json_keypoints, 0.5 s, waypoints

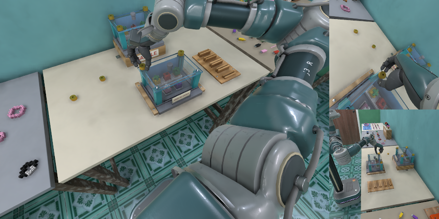R 469 -256 122, 0 -1 -100, 97 24 0, 29, tips 15 25 125, 24 69 125, 6 69 125, -10 41 65, -22 40 58. Base. Head -41 57. Camera 105 -50 455, 41 -36 -84, -65 -76 0
{"arm": {"points": [468.2, -255.6, 242.4, 444.7, -262.1, 122.4, 492.4, -250.5, 122.5], "thumb": [15.4, 24.6, 124.8], "index": [23.7, 68.9, 125.3], "middle": [5.8, 68.6, 125.4], "ring": [-9.7, 40.5, 64.6], "little": [-21.8, 39.9, 57.6]}, "base": [0.0, 0.0, 0.000], "head": [-0.714, 0.991]}

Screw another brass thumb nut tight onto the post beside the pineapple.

{"arm": {"points": [469.2, -256.9, 242.4, 460.1, -279.5, 122.4, 479.0, -234.8, 122.4], "thumb": [14.5, 24.7, 124.8], "index": [23.7, 68.1, 125.3], "middle": [5.9, 68.4, 125.3], "ring": [-9.7, 40.3, 65.4], "little": [-20.9, 39.8, 59.2]}, "base": [-0.1, -0.7, 0.000]}
